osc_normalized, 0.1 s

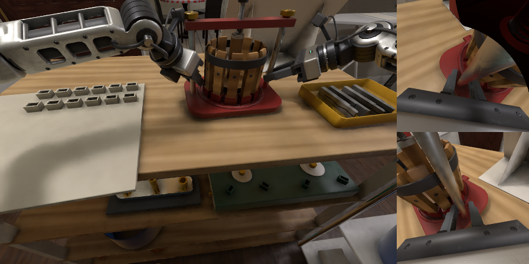R 608 -156 62, 32 78 -53, 92 -38 0, 27. L 562 60 62, 57 -36 -74, -54 -84 0, 27. Base. Head 5 44. Camera 122 8 283, 71 7 -70, 10 -100 0

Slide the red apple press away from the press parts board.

[0.000, 0.000, 0.000, 0.000, 0.000, 0.000, 0.52, 0.000, 0.000, 0.000, 0.000, 0.000, 0.000, 0.41, 0.000, 0.000, 0.000, 0.000, 0.000]
